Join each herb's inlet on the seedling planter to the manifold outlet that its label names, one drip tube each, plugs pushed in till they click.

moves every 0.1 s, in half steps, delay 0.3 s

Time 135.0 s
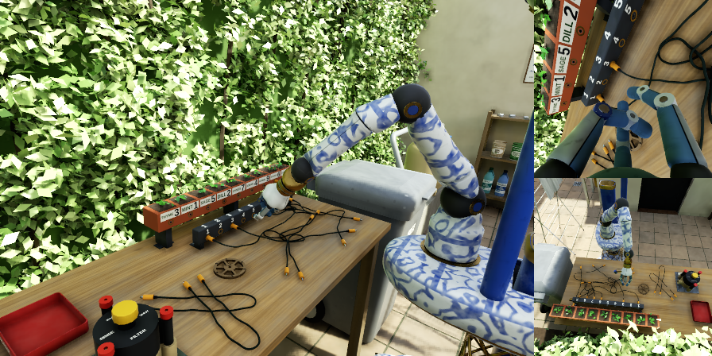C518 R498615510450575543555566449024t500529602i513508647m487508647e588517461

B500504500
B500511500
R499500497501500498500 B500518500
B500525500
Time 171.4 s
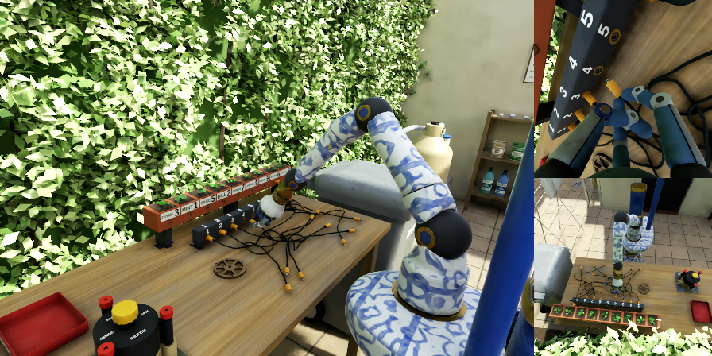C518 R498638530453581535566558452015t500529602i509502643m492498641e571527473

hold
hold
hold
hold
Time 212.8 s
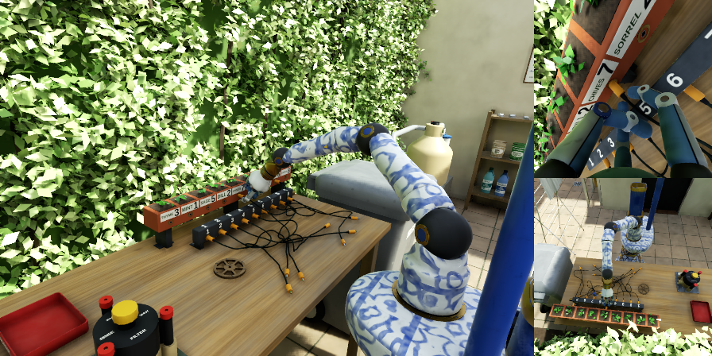C518 R485622559448575540561566455025t500529602i514508646m486508646e579546489

R553470456e537434470
R557474451e542434463
R560482451e541442465
R555492457e536454468
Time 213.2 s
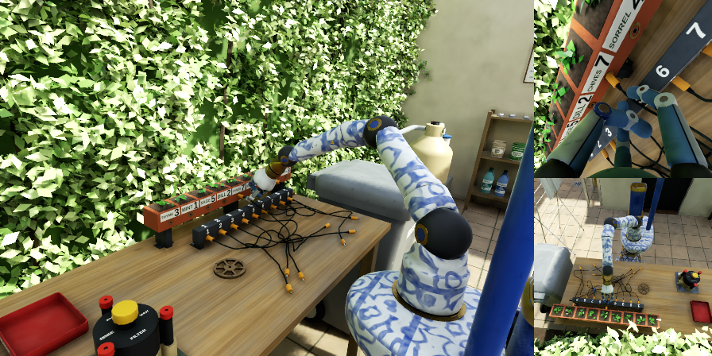C518 R491618555448575540561566456024t500529602i513507646m486508646e583540487

R532498473e521476483
Re508494496
hold
hold
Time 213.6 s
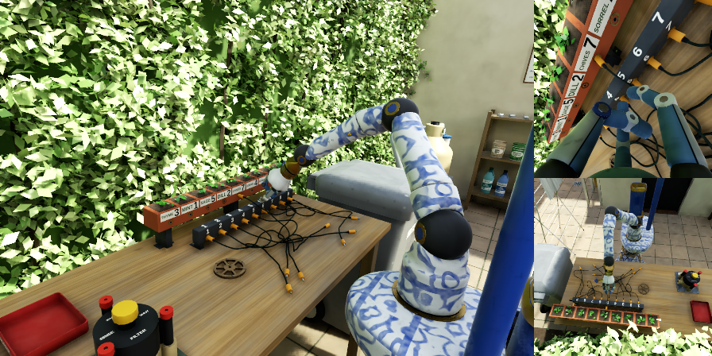C518 R503615545448575540560566456024t500529602i513507646m486508646e591527479

B500499500
B502492498
B505481495
B506475493
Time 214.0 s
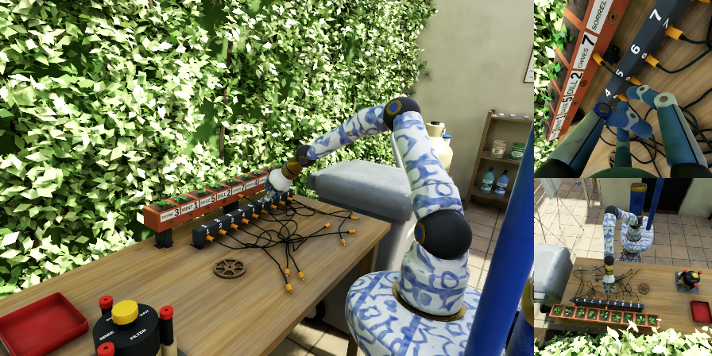C518 R503615545448575540561566455024t500529602i513507646m486508646e592526478

B504480494
hold
hold
hold
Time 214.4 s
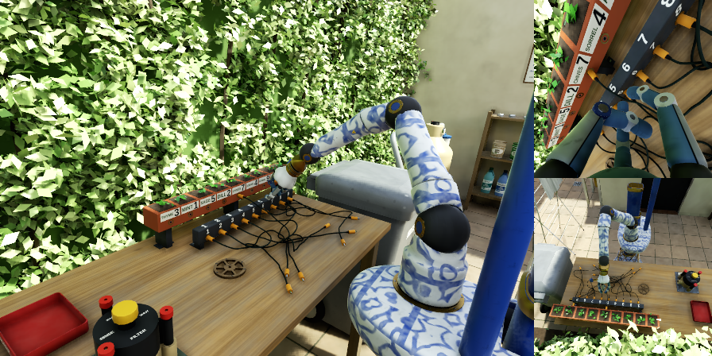C518 R509616555448575540560566454024t500529602i513507646m486508646e596526485

R502500501
hold
hold
hold
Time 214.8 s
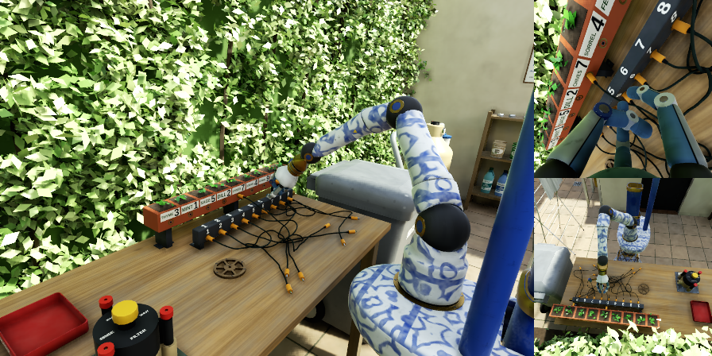C518 R510615555448575541560566454024t500529602i513507646m486508646e597526487

R503506466504498501500
R506510430509492504500
R509510407516476506500
R514512404517460507500
R515514406517446511500
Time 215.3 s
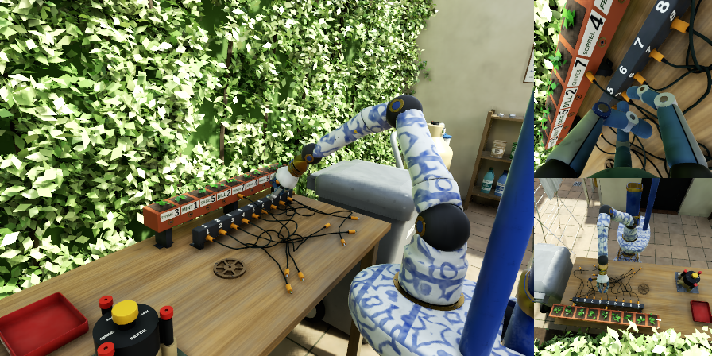C518 R510616552448575541560566456024t500529602i513507646m486508646e596523484

R512514410515438513500
R509514412513432513500
R506512415508428513500
R507512421504424512500
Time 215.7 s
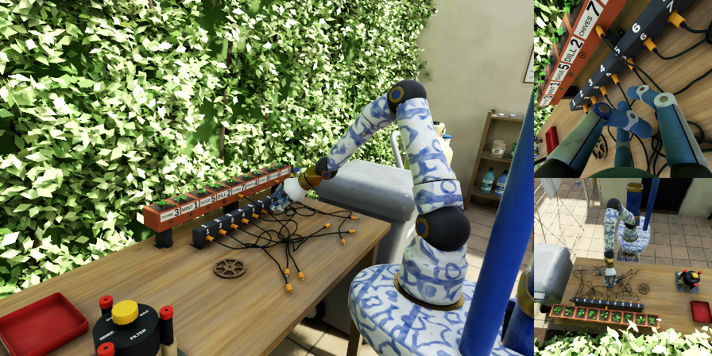C518 R512618532433566534564575482024t500529602i513507646m486508646e593515474

R508512423502422508500
R507512428501422503500
R506510430500420500500
R505510431502420494500
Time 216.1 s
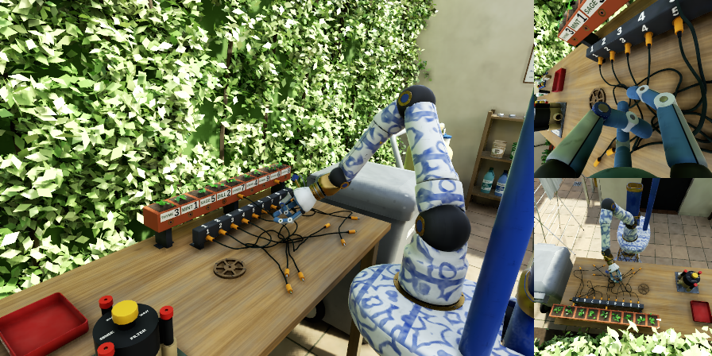C518 R514620512418557498556580521024t500529602i513507646m486508646e601519480

R504512430505422489500
R501510431507422486500
R499510430510422485500
R499514427516426484500
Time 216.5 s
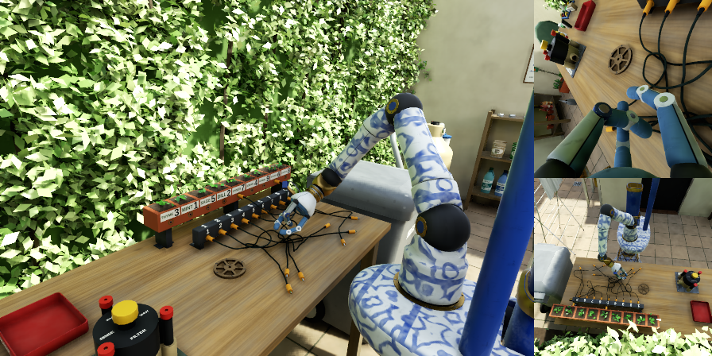C518 R516623494433558453535580549024t500529602i513507646m486508646e594524485

R500516425518430483500
R499520427520438485500
R499526434518450488500
R500532450514468493500
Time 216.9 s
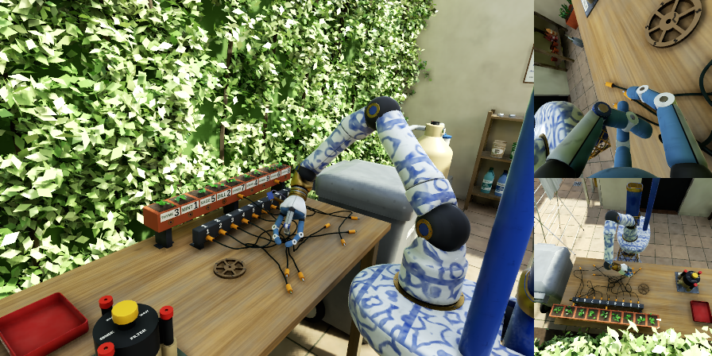C518 R518626477476568431510572568024t500529602i513507646m486508646e579527483

R502536468509486497500
R501524484504496498500
hold
R500500500
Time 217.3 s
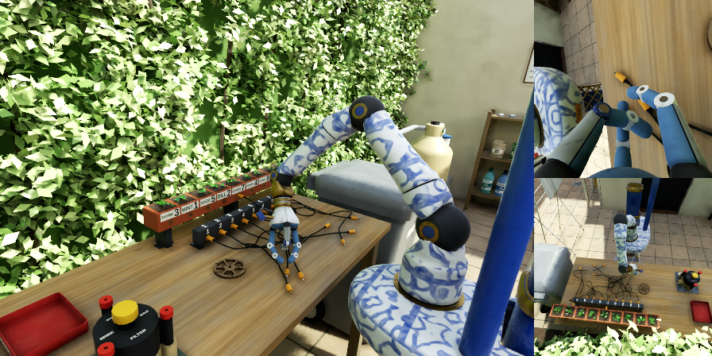C518 R520632463508578437489563577024t500529602i513507646m486508646e567526475

hold
hold
hold
hold
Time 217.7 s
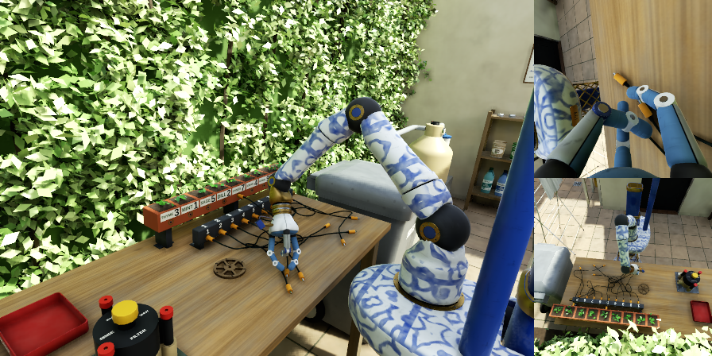C518 R520635461510579439488562578024t500529602i513507646m486508646e565527475

R501512484506496502500
R501524469512492501500
R500528468512492501500
R501530474508494503500
R502528482
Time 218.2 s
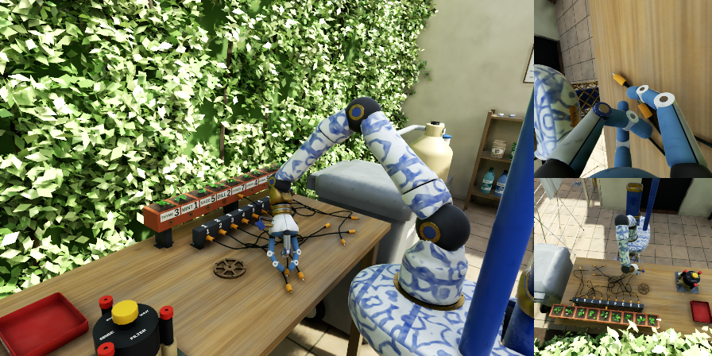C518 R520636459510580440487560579024t500529602i513507646m486508646e565527474

R502522489
R502512494
R501504498503500499500
Ri501503501m500502501
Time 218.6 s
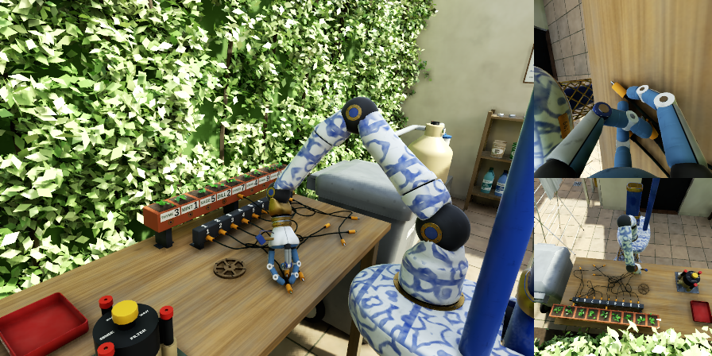C518 R520643454512583446482555581024t500529602i513507646m486508646e562527472

R500502500500500500500i501504502m499503502
Ri499504502m501503503
Ri479490485m521490486
Ri479490485m523489484
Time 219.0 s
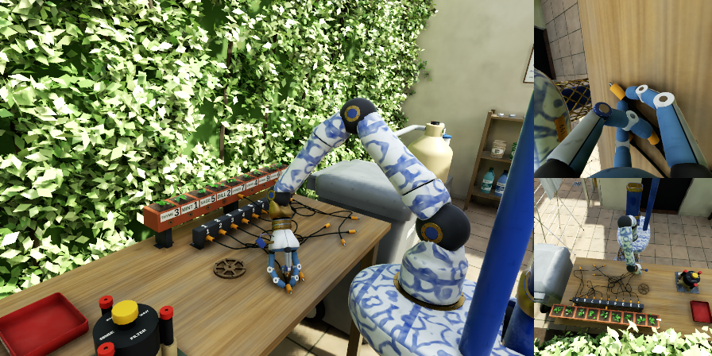C518 R520644453512584447482555582022t500529602i513506646m487506646e561527472

Ri482491487
Ri485498491m517497489
Ri484500492m516500491
hold
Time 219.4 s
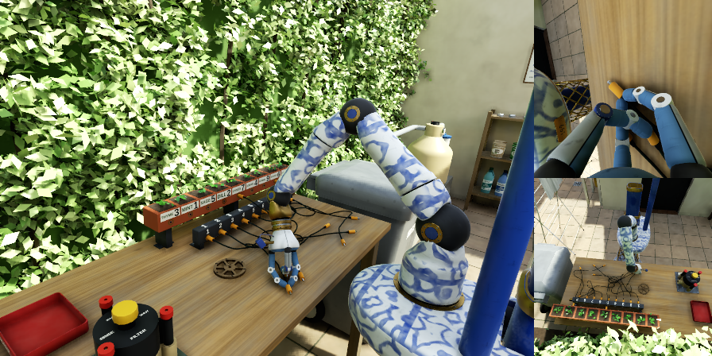C518 R520644453512584446482555582014t500529602i509501643m492501643e561528472

hold
hold
hold
R500494500
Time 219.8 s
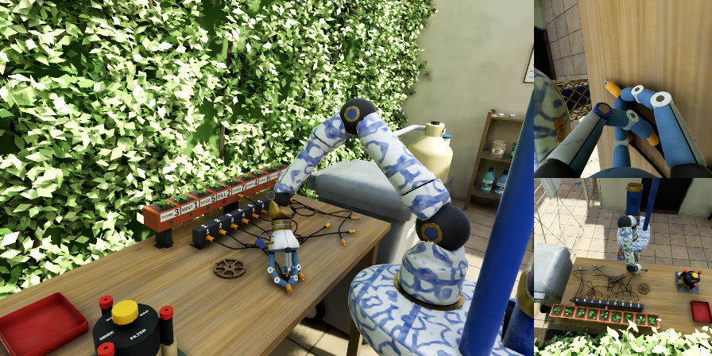C518 R520644453512584446482555582014t500529602i509500642m492499642e561528472

R500464507500504500500
R499434519500510500500
R500430550500526500500
R498442583500542500500
R495458600501552498500
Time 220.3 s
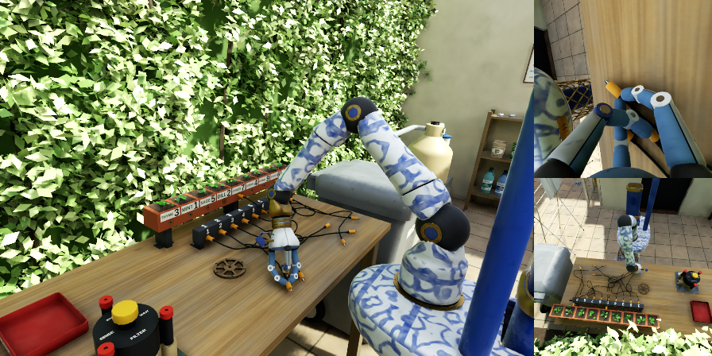C518 R520641454511584446483555582014t500529602i509500642m492500642e563526471

R495474605503558499500e539498521
R496484603503562499500
R499488603503566499500
R495490600503568499500
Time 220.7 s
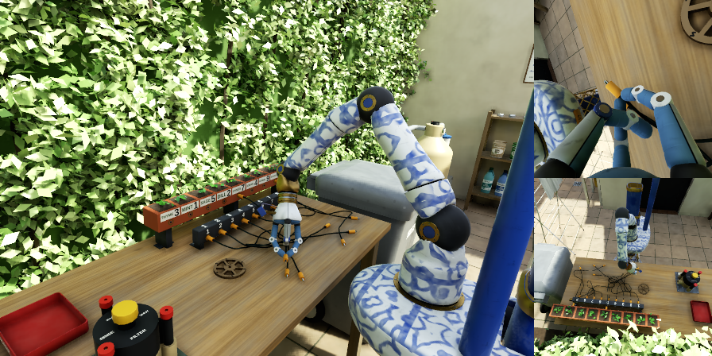C518 R519628470495584446508554584014t500529602i509500642m492500642e572520471

R496492599503570499500
R496492596501572498500
R496490596501572498500
R495490598504572498500
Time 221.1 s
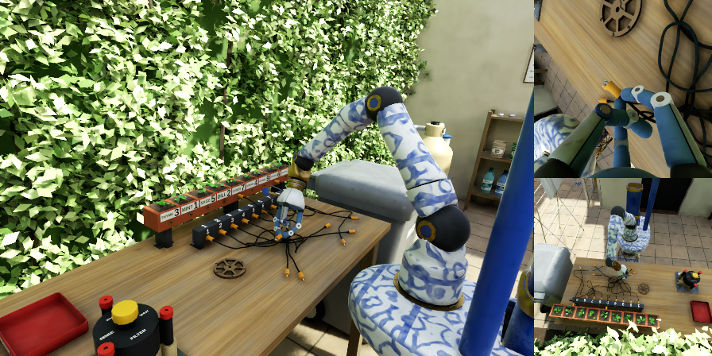C518 R517625493471585456547553571014t500529602i509500642m492500642e578520475

R493490596504572498500
R493490596502572497500
R493490596502572497500
R492490598502568497500
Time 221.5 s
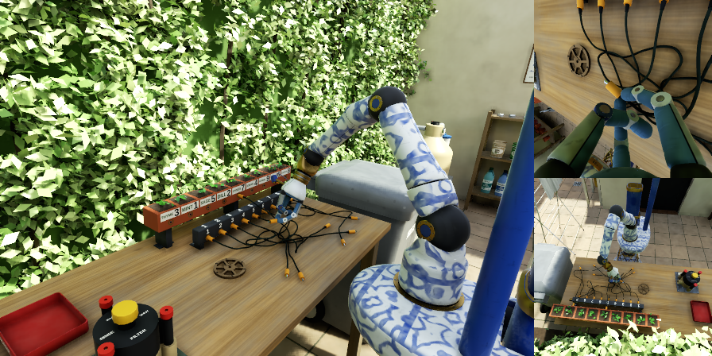C518 R516623516454586478578551535014t500529602i509500642m492500642e580519476

R488492600502566497500
R483494604502562497500
R479496604501558498500
R471502596501548498500
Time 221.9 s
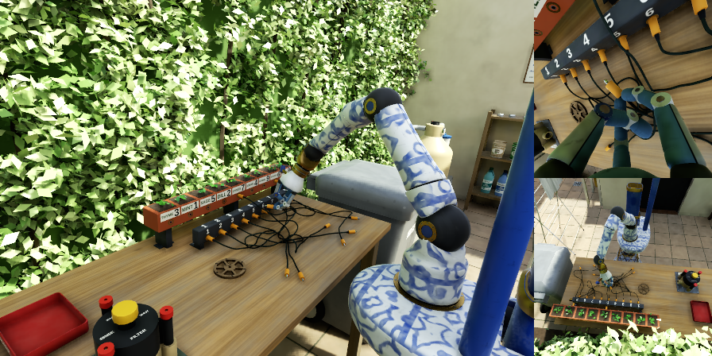C518 R514620538451587504586549490014t500529602i509501643m493499642e576521475

R463510584501538498500
R458516563503522499500
R459516543503510499500
R477510520
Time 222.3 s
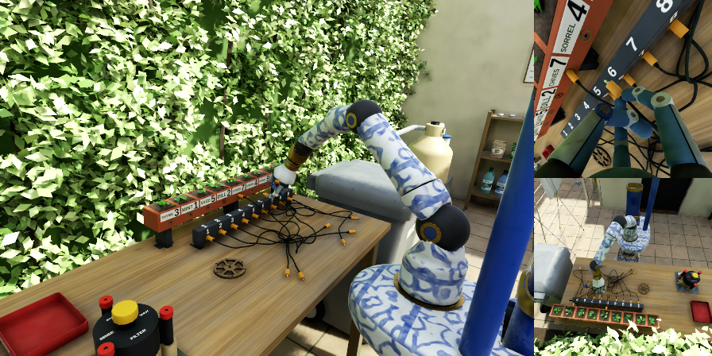C518 R510620561458588524575548454014t500529602i508502643m493499642e565531479

R491504503503500499500
hold
hold
hold
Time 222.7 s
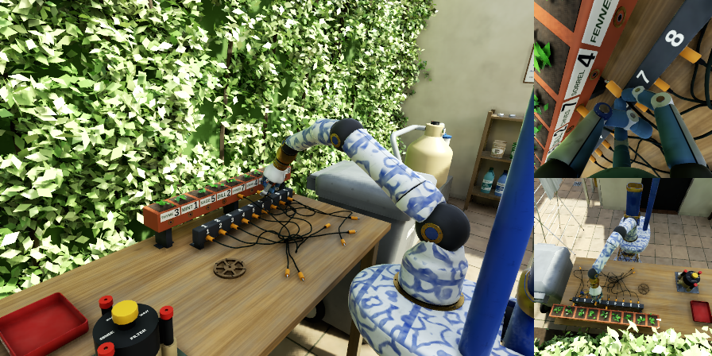C518 R502623572462588528570547446014t500529602i508502643m493499642e558543483

hold
hold
R497498505498494499500
R494496508496488495500
R494496508494486494500
